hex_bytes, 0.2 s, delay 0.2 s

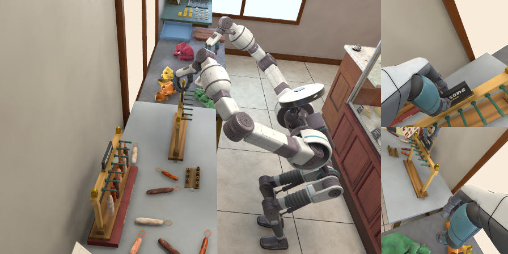R 226 988 2064, -1 100 0, -80 -1 -59, 37, tips 22 29 153, 30 87 155, 6 86 154. L 32 965 1561, 2 100 0, 100 -2 -6, 7, tips 21 -44 153, 30 -71 154, 6 -71 154. Base. Camera 1332, 5 62 78, 100 -8 0

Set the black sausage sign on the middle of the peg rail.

800800800800800800B0B8008008008008008008008008007FD80B80A800800800FFF800800800800800800800800800800800800
